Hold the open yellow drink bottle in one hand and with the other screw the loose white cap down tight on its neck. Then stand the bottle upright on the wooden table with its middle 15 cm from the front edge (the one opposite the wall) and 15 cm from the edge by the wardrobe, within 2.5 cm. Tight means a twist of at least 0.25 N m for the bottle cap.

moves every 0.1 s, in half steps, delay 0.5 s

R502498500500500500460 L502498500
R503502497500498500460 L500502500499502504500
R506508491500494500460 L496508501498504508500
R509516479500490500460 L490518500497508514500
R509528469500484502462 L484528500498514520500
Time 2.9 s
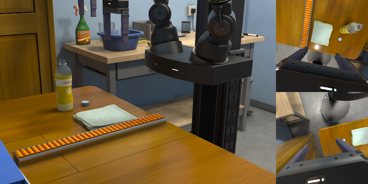C518 R438539671500600500558500419110e516464702 L477555578500600500442500581110e559467585

R511540459500478502500 L479536502496518526500
R513548452500474500500 L473540502496520530500
R512552447500472500500 L471540504495520532500
R512556447500470500500 L471540504495520532500
R514558446498470500500 L470538506495520534500
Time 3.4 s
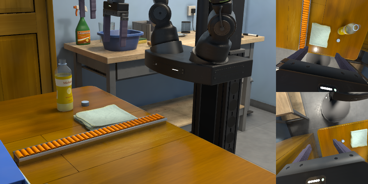C518 R438542668500600500563500422084e515464702 L475558578493600499446497584110e561467585

R514558448498470502500 L470538506495520534500
R513558450500470502500 L470538506495520532500
R513560452500470500500 L470538506495520532500
R510562453500470500500 L468536507495522532500
R510562455500470502500 L468536507495522532500
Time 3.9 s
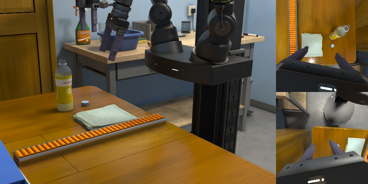C518 R441557654500600501581500441060e508465701 L467569579465594498465489593110e565466583

R511564457498470502500 L468536507495520534500
R511564459498470500500 L467534509495520534500
R510566463500470500500 L467532511495520532500
R508568465500470502500 L465530511495520532500
R509568469498472502500 L465528511495520532500
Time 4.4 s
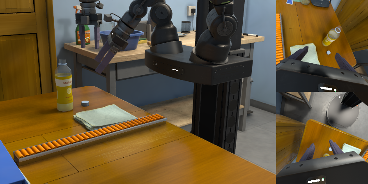C518 R443572641501600501593500464060e495469698 L458579580442581503486486598110e562468579

R508564473498474500500 L464526513495520532500e443556469
R507554479500478500500 L466522513496518528500e448554474
R503544484500482502500e466528486 L471516510497516524500e458550478
R504532491500486502500 L478508507498512518500
R503520497500492500500 L487504505497508512500
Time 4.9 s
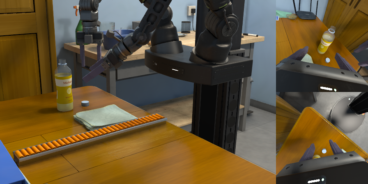C518 R446593629500600500600500496060e480476692 L448590583420558514511492599110e550478568

R502510498500496500500 L495500505498504508500
L500500502
hold
hold
hold
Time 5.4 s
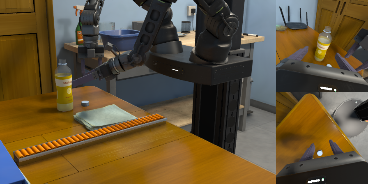C518 R447606625500600500599500514060e470484686 L439595585412541525527499596110e538491561

hold
hold
R502496500 L502496500
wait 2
L502500502500500500476
L495504503
L484512507
L466520513
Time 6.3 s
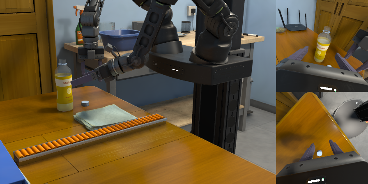C518 R447607625500600500599500515060e469485686 L439595586411539526528500596110e537493561

L449526517
L439530517
L436528519
L445522519
L458518513
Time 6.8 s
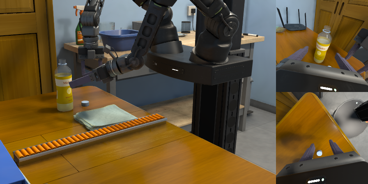C518 R447607625500600500599500515060e469485686 L436597587412539526528500596108e535494561

L472512508
L482506506
L493502503
hold
hold
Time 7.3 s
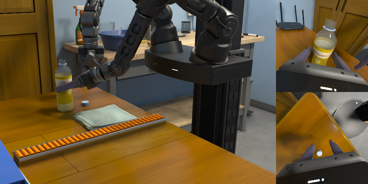C518 R447607625500600500599500515060e469485686 L419604592412539526528500596086e524505565

hold
hold
L502498500500500500464
hold
hold
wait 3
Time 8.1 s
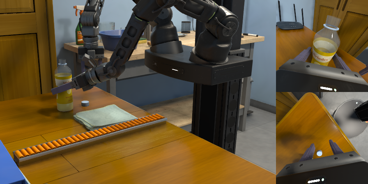C518 R447607625500600500599500515060e469485686 L416606593412539526528500596086e521508566

hold
hold
hold
hold
R502502492 L502492498
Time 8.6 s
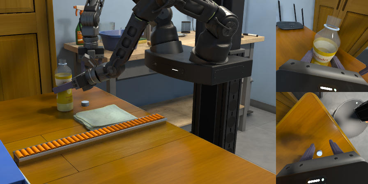C518 R447607625500600500599500515060e469485686 L416606593412539526528500596060e521508566

R498504481 L501484494
R494508464 L498472481
R491514449 L495470468
R487518440 L492474453
R486522435 L492480445
